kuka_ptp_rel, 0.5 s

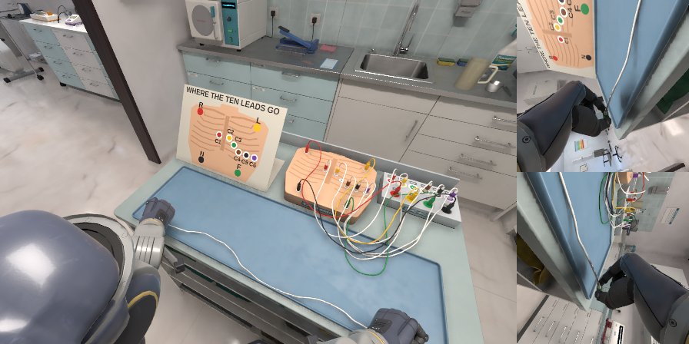R joints -64 -18 5 121 -63 -110 20, 289 -215 48, 1 -80 -61, 100 0 1, 1, tips 13 34 124, 17 55 126, 6 44 70, -10 41 62, -21 39 57. L joints 5 -29 31 126 -7 -41 -39, 286 487 52, -1 79 -62, -100 -3 -2, 1, tips 15 -35 124, 16 -57 125, 6 -44 70, -10 -41 61, -21 -40 56. Torso joints 614. Base. Camera 103 37 618, 63 31 -71, 45 -90 0

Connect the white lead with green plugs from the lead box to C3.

R: PTP_REL {A1 10.28, A2 19.05, A3 11.76, A4 5.21, A5 8.50, A6 6.13, A7 -17.05}
R: GRIP(0.0)
R: SET_thumb({thumb_x 0.0, thumb_y -1.3, thumb_z 0.2})
R: SET_index({index_x 0.1, index_y 0.7, index_z 0.2})
R: SET_middle({middle_x 0.0, middle_y 0.1, middle_z -4.1})
R: SET_ring({ring_x 0.1, ring_y 1.4, ring_z -2.4})
R: SET_little({little_x 0.2, little_y 1.1, little_z -3.1})
L: PTP_REL {A1 -3.68, A2 19.43, A3 -10.18, A4 8.50, A5 -8.74, A6 -31.56, A7 10.77}
L: GRIP(0.0)
L: SET_thumb({thumb_x -0.8, thumb_y -3.1, thumb_z -1.5})
L: SET_index({index_x 0.2, index_y 2.5, index_z -1.7})
L: SET_middle({middle_x 0.1, middle_y -0.4, middle_z -4.7})
L: SET_ring({ring_x -0.9, ring_y -1.2, ring_z -1.8})
L: SET_little({little_x -0.4, little_y -0.6, little_z -2.6})
